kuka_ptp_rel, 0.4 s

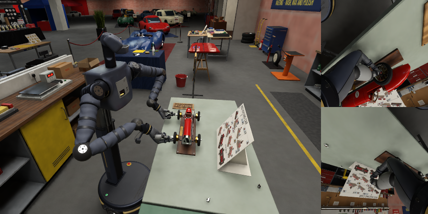R joints 28 53 -55 130 14 -55 -112, 518 -151 199, 97 23 0, -6 26 -96, 0, tips 14 39 124, 19 50 125, 6 43 71, -10 40 63, -21 39 57. L joints 50 64 -121 129 -26 -80 -58, 379 315 72, 98 21 -1, 1 1 100, 0, tips 15 -41 125, 17 -53 126, 6 -44 69, -10 -41 61, -21 -40 55. Torso joints 814. Base. Camera 793 -934 892, -34 80 -49, 92 38 -3

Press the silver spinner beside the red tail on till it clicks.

R: PTP_REL {A1 0.11, A2 -0.12, A3 -0.04, A4 -0.19, A5 0.11, A6 0.01, A7 -0.09}
L: PTP_REL {A1 0.95, A2 0.09, A3 0.74, A4 -1.02, A5 1.35, A6 1.66, A7 -0.40}
SET_base({forward 0.0, left 0.0, turn_left 0.05})
